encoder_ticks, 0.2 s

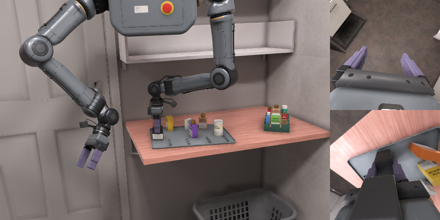R joints -3 10 -56 93 -23 -83 -10, 204 33 57, 0 1 -100, 100 -1 0, 42. L joints -55 32 -37 103 4 -83 -4, -204 271 53, -59 33 -74, 70 67 -26, 94. Torso joints 734. Base. Camera -1241 -125 536, 96 8 -25, 7 -100 -4
2010,2156,1406,3110,1785,1106,1937,42,1423,2408,1626,3214,2089,1099,1999,94,734,0,0,2048

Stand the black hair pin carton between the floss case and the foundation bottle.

2001,2155,1416,3129,1779,1089,1933,40,1423,2408,1626,3214,2089,1100,1999,94,734,0,0,2048
